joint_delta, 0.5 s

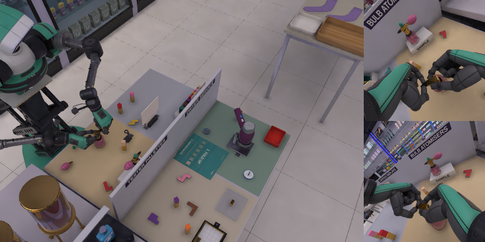R joints 64 51 -67 101 53 -14 95, 611 -46 101, 16 94 -31, 98 -17 -2, 1, tips 15 36 124, 16 59 125, 7 45 63, -10 43 56, -22 42 51. L joints 105 16 -96 72 77 -69 57, 616 -16 89, -18 -4 -98, -98 8 17, 0, tips 15 -36 105, 19 -55 108, 6 -44 63, -10 -43 56, -22 -42 51. Torso joints 222. Base. Camera 1459 -640 1397, -32 54 -78, 84 54 3

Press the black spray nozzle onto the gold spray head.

R502505495503508507494499t507537480i507465479m500499500r500499500l501499500 L500513498502528527419501t507483491i504517489m500499499r500500500l500500500
